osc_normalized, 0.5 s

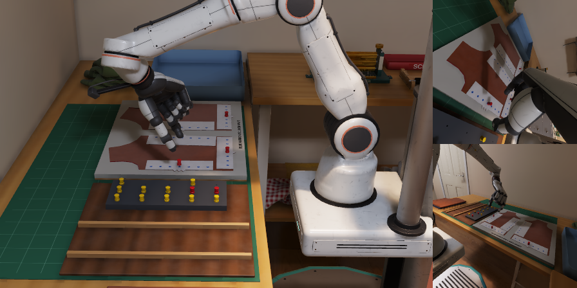R 501 -66 107, -43 17 -88, -13 -98 -13, 50, tips 21 17 177, 21 116 178, 9 61 105, -14 58 93, -30 55 85. Base. Camera 393 1292 785, 0 -89 -46, -100 0 1

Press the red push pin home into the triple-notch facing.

[-0.021, 0.033, 0.006, -0.018, -0.110, 0.021, 0.66, -0.001, 0.089, 0.000, 0.000, -0.125, 0.001, 0.000, 0.000, 0.000, 0.000, 0.000, 0.000, 0.000, 0.000, 0.000, 0.000, 0.000, 0.000]
